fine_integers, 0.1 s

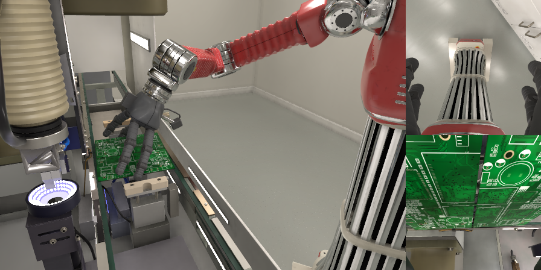R 415 -648 133, 42 -39 -82, 68 73 0, 126, tips 19 -94 133, 18 96 132, -18 93 135, -18 -93 135. L 398 -27 353, 0 0 -100, 0 -100 0, 126, tips 18 74 147, 18 -74 147, -18 -74 147, -18 74 147. Camera 858 -271 434, -85 -34 -41, -38 92 2
41512,-64827,13315,9399,23748,-2943,12610,1852,-9404,13279,1842,9639,13228,-1842,9343,13453,-1842,-9282,13458,39773,-2688,35319,31415,6,-25,12610,1842,7400,14657,1842,-7402,14656,-1842,-7403,14656,-1842,7408,14654

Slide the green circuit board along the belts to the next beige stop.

41433,-65213,13281,9052,23918,-2985,12610,1852,-9330,13334,1842,9139,13428,-1842,9438,13387,-1842,-9382,13413,39803,-2713,35305,31421,4,-20,12610,1842,7400,14657,1842,-7402,14656,-1842,-7403,14656,-1842,7408,14654
